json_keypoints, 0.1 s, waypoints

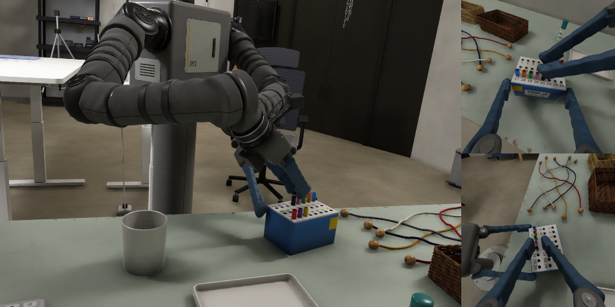R 619 -351 111, 30 64 -71, 91 -42 0, 16. L 592 -330 59, 74 -34 -57, -42 -91 0, 119. Camera 887 -1040 372, -51 82 -27, 83 54 8
{"right": {"points": [583.3, -427.8, 196.6, 602.5, -343.6, 111.3, 634.9, -358.7, 111.2]}, "left": {"points": [502.4, -288.4, 128.3, 562.4, -392.7, 59.4, 620.8, -266.5, 59.6]}}

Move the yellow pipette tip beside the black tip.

{"right": {"points": [597.1, -438.8, 200.9, 616.8, -354.6, 115.7, 649.1, -369.6, 115.8]}, "left": {"points": [502.3, -287.6, 129.0, 564.4, -387.3, 60.4, 618.4, -271.3, 60.0]}}
